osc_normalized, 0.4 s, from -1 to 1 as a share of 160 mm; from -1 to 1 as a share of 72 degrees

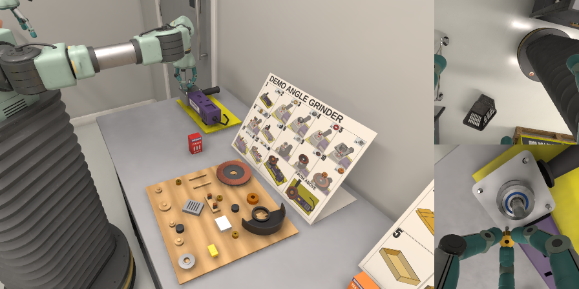R 574 -399 119, 0 0 -100, -24 -97 0, 13, tips 0 -14 146, 13 7 146, -12 7 146. L 392 228 338, 0 0 -100, 0 -100 0, 142, tips 0 82 147, 71 -41 147, -71 -41 147. Base. Camera -449 -882 663, 75 25 -61, 32 -95 0

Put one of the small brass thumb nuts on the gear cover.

[0.000, 0.003, -0.008, 0.000, 0.000, 0.000, 1.00, 0.000, 0.000, 0.000, 0.000, 0.000, 0.000, 0.000, 0.000, 0.000, -0.003, -0.004, 0.002, 0.000, 0.000, 0.000, -1.00, 0.000, 0.000, 0.000, 0.000, 0.000, 0.000, 0.000, 0.000, 0.000, 0.000, 0.000, 0.000]
